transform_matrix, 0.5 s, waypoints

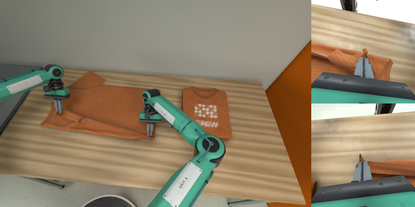R 545 -260 65, -60 0 -80, -9 99 6, 3. L 605 234 126, -60 0 -80, 1 100 -1, 4. Base. Camera 183 -317 884, 56 4 -83, 9 -100 1
right matrix: -0.799 -0.089 -0.595 0.545 -0.107 0.994 -0.004 -0.260 0.592 0.061 -0.804 0.065; gripper: 0.003
left matrix: -0.803 0.007 -0.596 0.605 0.011 1.000 -0.002 0.234 0.596 -0.008 -0.803 0.126; gripper: 0.004
base: 0.000 0.000 0.000

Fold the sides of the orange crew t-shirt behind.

right matrix: -0.826 -0.123 -0.550 0.539 -0.145 0.989 -0.004 -0.260 0.545 0.077 -0.835 0.087; gripper: 0.005
left matrix: -0.833 0.009 -0.553 0.574 0.009 1.000 0.003 0.232 0.553 -0.002 -0.833 0.194; gripper: 0.000
